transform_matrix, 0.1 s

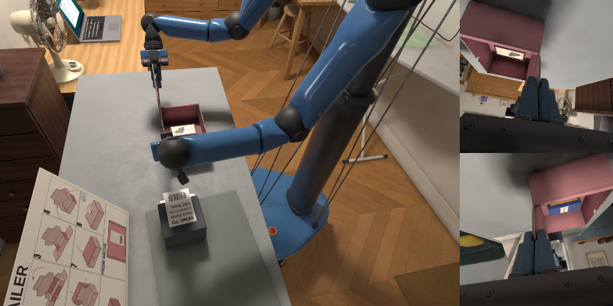R 572 -181 156, 2 74 -67, -100 4 1, 6. L 557 130 156, 9 -74 -67, 99 13 -2, 6. Base. Camera 533 745 833, -18 -62 -76, -98 20 7
right matrix: -0.033 -0.999 0.019 0.572 -0.672 0.037 0.740 -0.181 -0.740 0.012 -0.673 0.156; gripper: 0.006
left matrix: -0.102 0.991 0.087 0.557 0.665 0.133 -0.735 0.130 -0.740 -0.017 -0.672 0.156; gripper: 0.006
base: 0.000 0.000 0.000

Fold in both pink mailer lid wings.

right matrix: -0.145 -0.979 0.141 0.562 -0.657 0.201 0.727 -0.179 -0.740 0.012 -0.672 0.156; gripper: 0.000
left matrix: -0.205 0.957 0.206 0.547 0.642 0.290 -0.709 0.128 -0.739 -0.013 -0.674 0.155; gripper: 0.000
